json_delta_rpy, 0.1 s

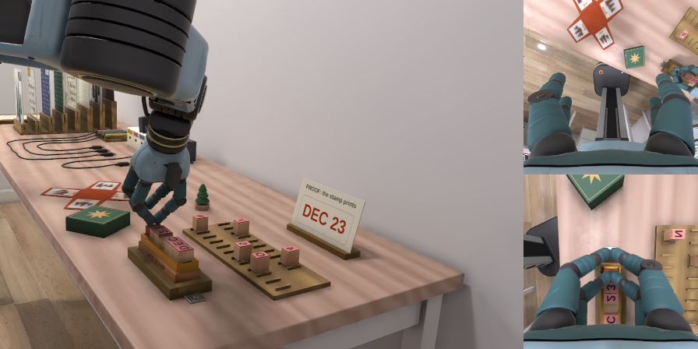R 386 -260 82, 18 40 -90, 91 -40 1, 0, tips 19 -7 131, 19 6 131, -19 6 130, -19 -5 130. L 449 12 329, 0 0 -100, 0 -100 0, 112, tips 19 66 131, 19 -66 131, -19 -66 131, -19 66 131. Camera -208 -823 348, 83 50 -24, 53 -85 6

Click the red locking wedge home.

{"right": {"ring": {"ring_x": 0.0, "ring_y": -0.9, "ring_z": -0.5}}, "left": {"position": {"x": 0.2, "y": 0.3, "z": -0.1}}}
